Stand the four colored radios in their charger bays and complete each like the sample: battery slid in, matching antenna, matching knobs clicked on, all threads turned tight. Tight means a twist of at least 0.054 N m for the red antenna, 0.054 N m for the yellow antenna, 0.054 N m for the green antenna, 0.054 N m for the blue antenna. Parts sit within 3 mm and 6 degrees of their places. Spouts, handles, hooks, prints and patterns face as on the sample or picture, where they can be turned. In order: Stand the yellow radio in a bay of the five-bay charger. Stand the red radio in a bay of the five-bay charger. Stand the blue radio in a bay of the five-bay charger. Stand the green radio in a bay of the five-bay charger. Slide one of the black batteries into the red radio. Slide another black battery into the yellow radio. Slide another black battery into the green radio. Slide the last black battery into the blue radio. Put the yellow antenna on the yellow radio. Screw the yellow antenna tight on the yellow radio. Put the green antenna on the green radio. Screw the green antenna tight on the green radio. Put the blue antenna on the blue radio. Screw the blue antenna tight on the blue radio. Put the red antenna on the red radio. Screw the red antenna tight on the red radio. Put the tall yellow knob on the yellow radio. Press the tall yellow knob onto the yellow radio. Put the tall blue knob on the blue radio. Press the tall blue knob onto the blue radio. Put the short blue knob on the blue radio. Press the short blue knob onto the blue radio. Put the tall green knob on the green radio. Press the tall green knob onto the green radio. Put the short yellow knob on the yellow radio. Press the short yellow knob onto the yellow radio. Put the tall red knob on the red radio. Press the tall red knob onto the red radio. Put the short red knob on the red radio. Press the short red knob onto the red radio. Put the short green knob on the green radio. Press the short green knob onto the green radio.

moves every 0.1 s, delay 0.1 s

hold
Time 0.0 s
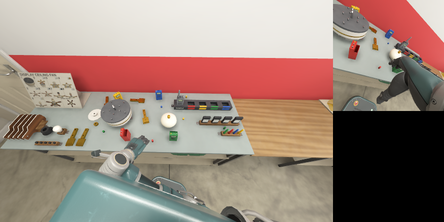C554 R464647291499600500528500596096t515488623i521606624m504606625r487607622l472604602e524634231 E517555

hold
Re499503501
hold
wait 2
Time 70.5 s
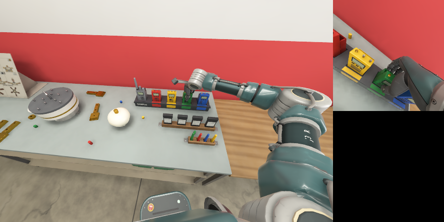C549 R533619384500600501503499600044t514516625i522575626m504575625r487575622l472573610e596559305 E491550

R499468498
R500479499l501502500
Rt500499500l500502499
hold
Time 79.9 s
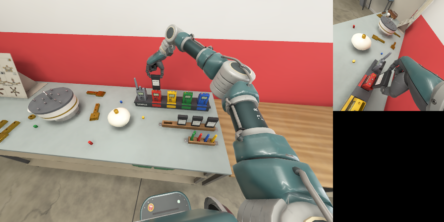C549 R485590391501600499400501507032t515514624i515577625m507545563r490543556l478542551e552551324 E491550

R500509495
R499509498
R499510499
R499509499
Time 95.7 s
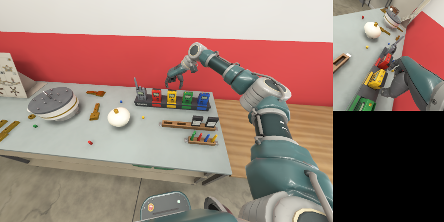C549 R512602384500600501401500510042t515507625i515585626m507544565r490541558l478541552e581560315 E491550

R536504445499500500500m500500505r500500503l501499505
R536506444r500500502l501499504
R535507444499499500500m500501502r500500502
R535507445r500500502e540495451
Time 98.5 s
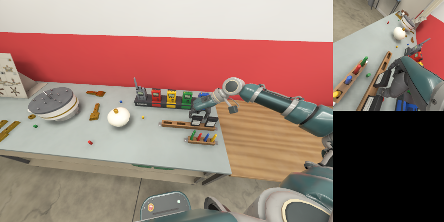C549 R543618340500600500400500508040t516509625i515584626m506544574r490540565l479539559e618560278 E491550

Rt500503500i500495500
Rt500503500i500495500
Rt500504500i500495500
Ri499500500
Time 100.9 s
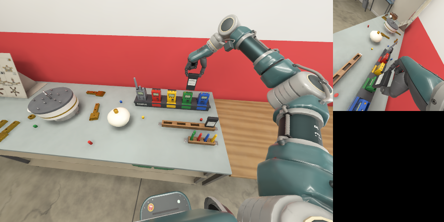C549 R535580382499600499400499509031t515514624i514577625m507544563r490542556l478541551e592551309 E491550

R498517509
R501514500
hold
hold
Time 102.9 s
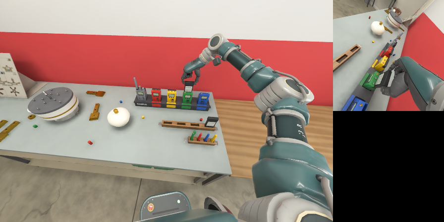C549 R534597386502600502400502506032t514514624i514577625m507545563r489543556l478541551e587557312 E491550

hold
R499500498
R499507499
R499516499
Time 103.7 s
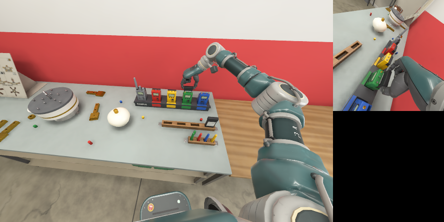C549 R534607386502600502400502506032t514514624i514577625m507545563r489543556l478541551e587561312 E491550

R499519499
R499513499
R499507498
hold
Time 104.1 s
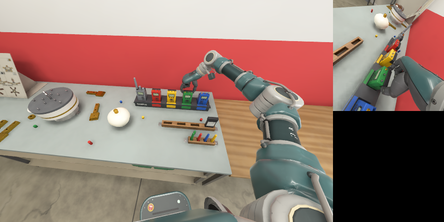C549 R534614386502600502400502506032t514514624i514577625m507545563r489543556l478541551e587564312 E491550

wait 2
Rt501512499i502488499
Rt501500500i500500501
Rt500499500i500501500
R499498499t500499500i500501500
R499488499t500498500i500502499
R500475497t500498500i500502500
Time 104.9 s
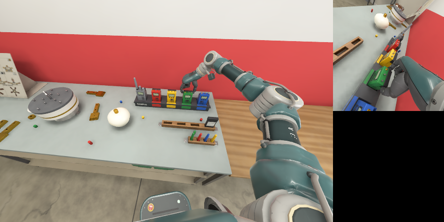C549 R534614386502600502400502506035t514511624i514579626m507545563r489543556l478541551e587564312 E491550

R505466489500500500500t500493500i500508500m500499504r500499502l500500502
R511466478t500495500m500498507r500498506l500499503
R521479463499501501500t501497500m500498507r500499505l501498506
R528494451t501500500m500500506e545498460
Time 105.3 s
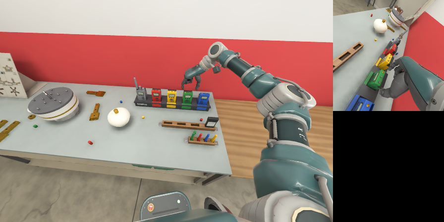C549 R536602382502600502400502506043t514506624i514586626m507543567r490542559l478541553e592560309 E491550

R532504444m500501504r500500502l500500503e546499453
R531506443499501501500m500501503r500500502l500500502e542496450
R531506444
R530507445499501501500r500500502
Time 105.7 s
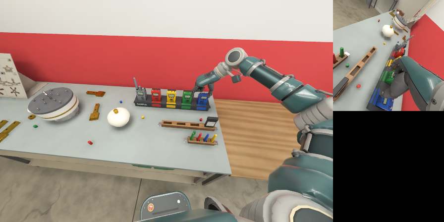C549 R549602361501600501400501508044t515506624i514587625m507544573r490541563l478540558e611558290 E491550

R527509450l501500501
R523512458
R514516475r500499501
R505518489499501500500
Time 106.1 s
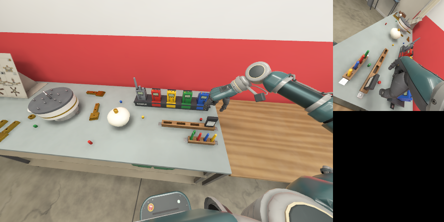C549 R561605341500600501400500509044t515506624i514587625m507544574r490541565l479539559e622556269 E491550

R500512498
R499504499r500500501
hold
hold
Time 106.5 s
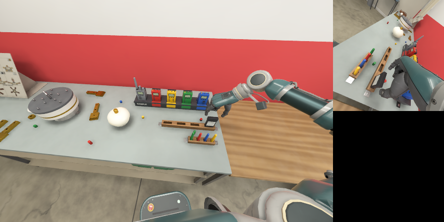C549 R562611338500600500400500510044t515506624i514587625m507544574r490540566l479539559e623556266 E491550

hold
hold
hold
R499508500500499500500
R500516500500498500500
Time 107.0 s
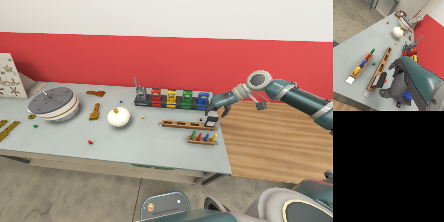C549 R562611338500600500400500510044t515506624i514587625m507544574r490540566l479539559e623556267 E491550

R500517499
R500513499
R500507498
R499502498
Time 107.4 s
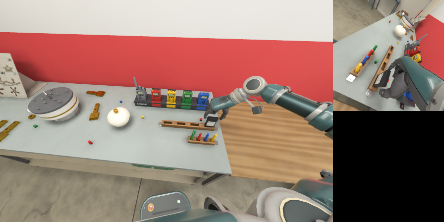C549 R562617338500600500400500508044t515506624i514587625m507544574r490540566l479539559e622557268 E491550

hold
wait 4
R499499500
hold
hold
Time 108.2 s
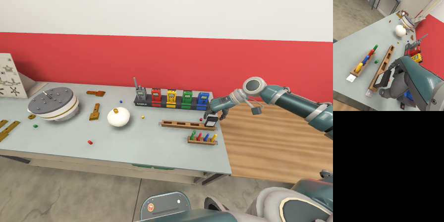C549 R562618338500600500400500508044t515506624i514587625m507544574r490540566l479539559e622557268 E491550

hold
Rt500504500i501496500
hold
Rt500504500i500496500
Rt500504500i500495500
Rt500504500i500495500
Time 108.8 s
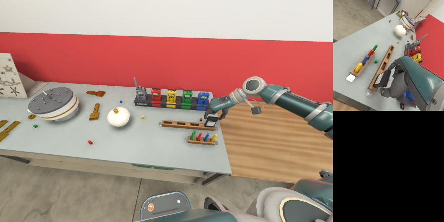C549 R562618338500600500400500508039t515509624i515583625m507544574r490540566l479539559e622557268 E491550

Rt500504500i500495500
Rt500503500i500499500
Ri500496500
Rt501511499i501488498m500500498r500500498l500500499
Rt501519497i502480496m500500497r500500497l500500497
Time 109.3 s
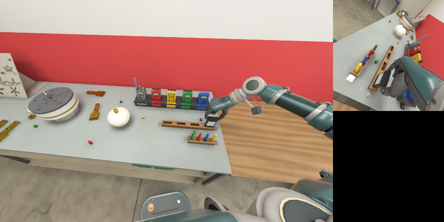C549 R562618338500600500400500508033t515513624i515580626m507544574r490540566l479539559e622557268 E491550

Rt501521497i502479496m500500497
Rt501523496i502478496m500500497r500500497l501501497
Rm500500497r500500497
Rm500500497l501501498
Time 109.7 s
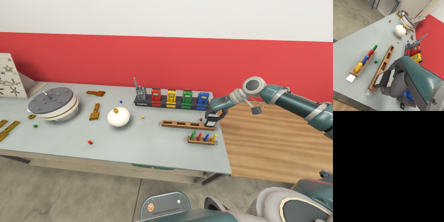C549 R562618338500600500400500508031t515514624i515577625m507544570r490540563l479540556e622557268 E491550

R500498499m500500497r500500497l500500498
R500488499
R499475499m500500497r500501497l500500498
R499464501
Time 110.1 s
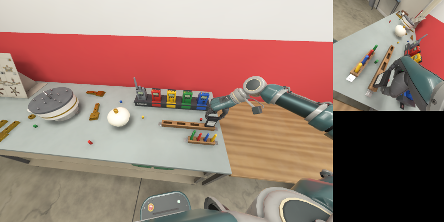C549 R562616338500600500400500508031t515514624i515577625m507544567r490540559l479540554e622557267 E491550

R499458507
R497455522m500501498r500501498l500501499
R496454537e486499536
R495459549500500500500e479497546
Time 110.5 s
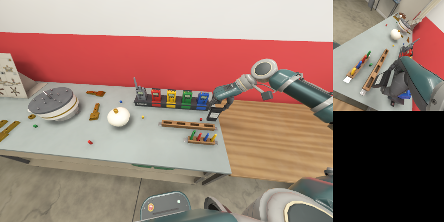C549 R562599343500600500400500508031t515514624i515577625m507544564r490541557l478541552e621556271 E491550

R495464556e472494551
R495468558501501500500
R495470558
R495481553
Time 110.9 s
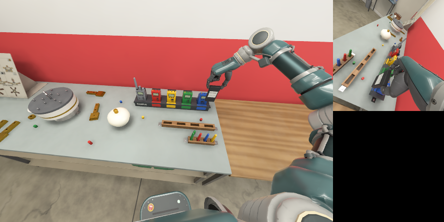C549 R561584366499600500400499509032t515514624i515577625m507545563r490542556l478542551e610554292 E491550

R496494545
R498509527
R499517509
R501514499
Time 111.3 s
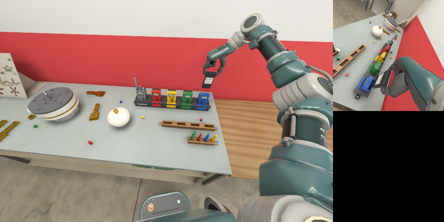C549 R559580384499600500400499509032t515514624i515577625m507545563r490542556l478542551e594551307 E491550

hold
hold
hold
hold
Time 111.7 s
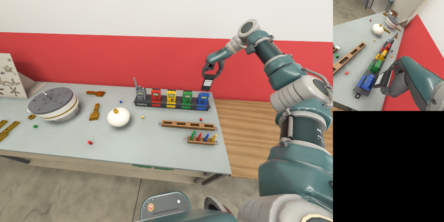C549 R559584385500600501400500509032t515514624i515577625m507545563r490542556l478542551e594553307 E491550

R499499499
hold
hold
hold
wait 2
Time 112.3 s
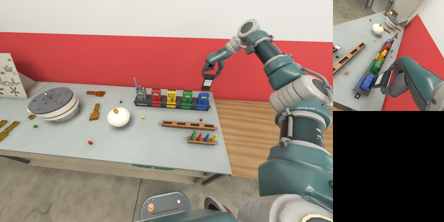C549 R559584385500600501400500509032t515514624i515577625m507545563r490542556l478542551e594553307 E491550

R499499497
hold
R499499498
hold
hold
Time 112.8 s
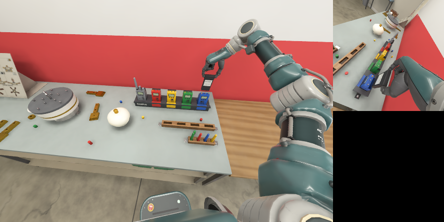C549 R559584385500600501400500509032t515514624i515577625m507545563r490542556l478542551e595553307 E491550

hold
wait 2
R498503499500499499500
R498508499
R498512499499499499500
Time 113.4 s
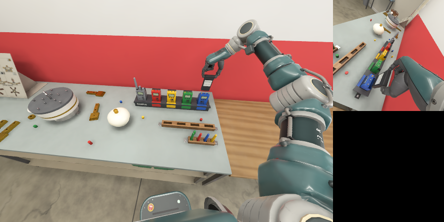C549 R559585385500600501400500508032t515514624i515577625m507545563r490542556l478542551e594553307 E491550

R499513498
R499512496500500500500
R499509494
R499508496e502502499
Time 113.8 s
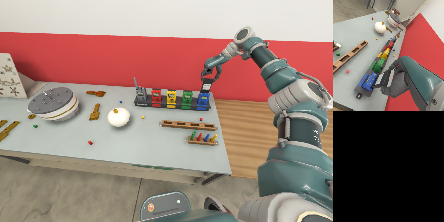C549 R559591384501600500400501508032t515514624i515577625m507545563r490542556l478542551e595555307 E491550

R499509498e500501500
R499510499
R499510499
hold
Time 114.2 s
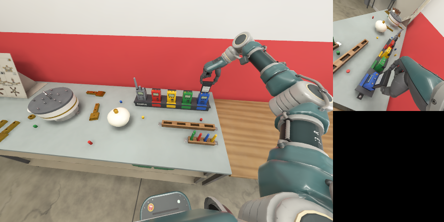C549 R559595384501600500400501508032t515514624i515577625m507545563r490542556l478542551e596556306 E491550

R499501498
hold
hold
R499507499t500522496i503477495r500501499l500500499
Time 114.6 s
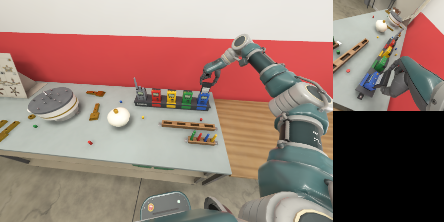C549 R559596384501600500400501508032t515514624i515577625m507545563r490542556l478542551e596557306 E491550

R499516499
R499522499
R499524499
R499524499
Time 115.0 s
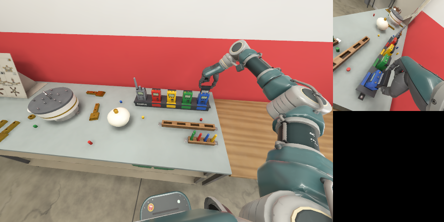C549 R559604384501600500400501508032t514514624i515577625m507545563r490543555l478542550e596560306 E491550

R499523499
R499518498
R499512498
R499506498
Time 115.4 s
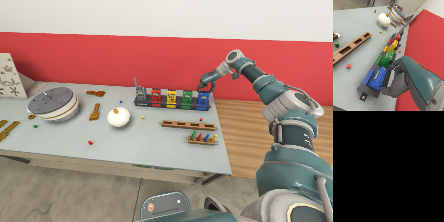C549 R559613384501600500400501508032t514514624i515577625m507545563r490543555l478542550e595564305 E491550

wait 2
Rt501511499i501488499
Rt501500500i500500501
Rt500499500i500501500
R499499499t500499500i500501500
R499491499t500498500i500502499
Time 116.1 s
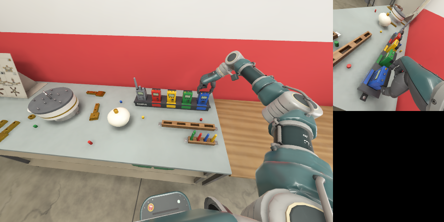C549 R559614384501600500400500508034t513512624i515579626m507545563r490543555l478542550e595565306 E491550

R499482499t500498500i500502500
R499475498t500493500i500508500m500499504r500499504l501499503e500488502
R499475498t501495500i500507500m500498507l500499503
R500484498m500498507r500498507l501498506
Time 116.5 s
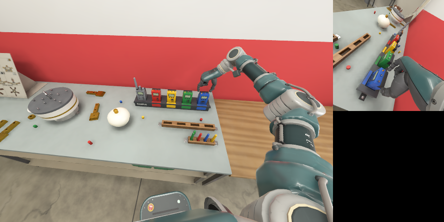C549 R559609384501600500400501508037t513510624i515581626m507545563r490543556l478541551e596562305 E491550

Rm500500506r500499504l500499503
R499499499t501500500m500501504
R499499499m500501503r500500502l500500502
R499498497500499500500t500503500i500497500r500500504l501500504
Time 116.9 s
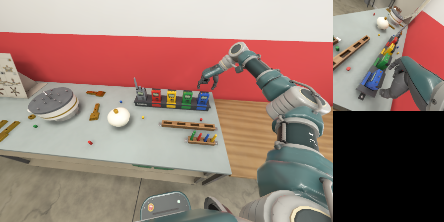C549 R559604384501600500400501508044t515506624i515587625m507543572r490541562l478539556e596560306 E491550

R499493490500495500500t500508500i500492500
R499489479500490500500t500512500i500488500
R500493463500484500500t500511500i500488500
R501502448500479500500t500509500i500488500
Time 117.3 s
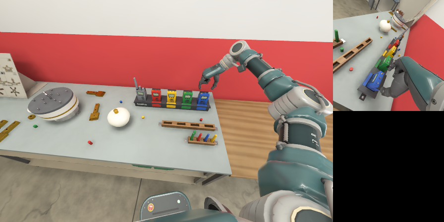C549 R559602380501600500400501501033t515513624i515580625m507544574r490541566l479539560e598560304 E491550

R501506438500475500500t500508500i500495500e527503471
R500507434500474500500t501500500e526499470
R500508433499474500500t501504499i501492499r500500499l500500499e524499468
R500508433499473500500t500501500i500497500r500499500l500499500e521499469
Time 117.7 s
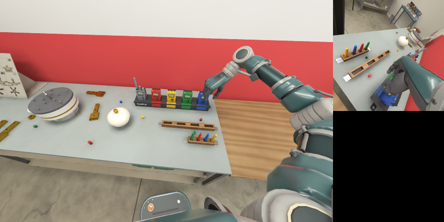C549 R560603357501600501406501467019t515523624i515571626m507544574r490541566l479539560e609560292 E491550

R500508434499473501500t500503499i500496499e518498471
R500508435499474501500t500511498i501490497m500500498r500500498l500500498e516495472
R500511440499476500500t499500500i500501500m499500500r500501500l500501500
R500513449499478500500t501505499i501496499m500500499r500500499l500501499
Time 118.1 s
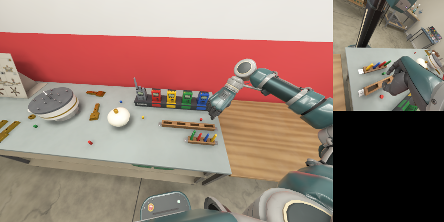C549 R560607329500600501425501434011t515527623i515563624m507544573r490540566l479539559e618559279 E491550

R500517468498485500500t500496502i499507502m500500502r500500501l500500501
R499519487499492500500t500498501m500500501
R499513497
Rt500499500
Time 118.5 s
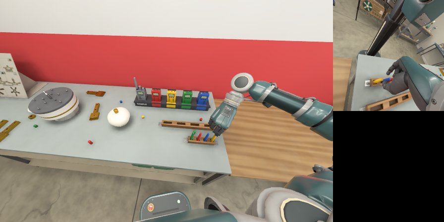C549 R561614316500600500442500419013t515527624i515566625m506544574r490540566l478539559e620559274 E491550

hold
hold
hold
hold
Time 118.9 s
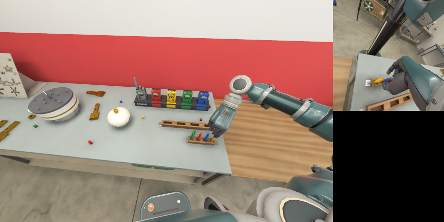C549 R561615315500600500442500419014t515526624i515567626m506544574r490540566l478539559e620559274 E491550

hold
R499500500
hold
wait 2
R500510500
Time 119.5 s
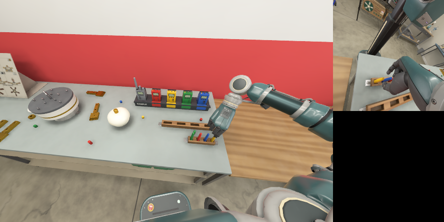C549 R561615315500600500442500419014t515526624i515567626m506544574r490540566l478539559e620559274 E491550

R501520500
R501522500
R500518499
R499510499
